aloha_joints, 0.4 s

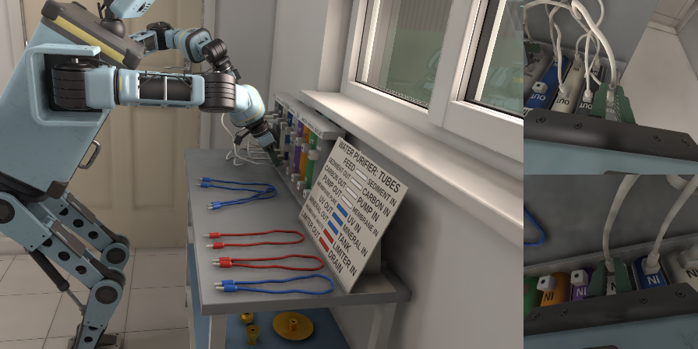R joints 120 0 -111 68 -114 61 -101, 653 34 53, 51 0 -86, -2 100 -1, 13. L joints 147 58 -112 118 -104 68 -118, 553 281 214, 51 -1 -86, 1 100 -1, 13. Torso joints 366. Base. Camera 271 -1324 524, 22 91 -35, 97 -21 8
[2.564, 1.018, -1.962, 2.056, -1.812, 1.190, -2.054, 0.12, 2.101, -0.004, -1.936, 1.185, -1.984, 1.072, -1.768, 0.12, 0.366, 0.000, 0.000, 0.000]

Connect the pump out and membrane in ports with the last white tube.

[2.561, 1.016, -1.963, 2.048, -1.809, 1.186, -2.060, 0.00, 2.089, -0.022, -1.932, 1.120, -1.979, 1.051, -1.811, 0.00, 0.366, 0.000, 0.000, 0.000]
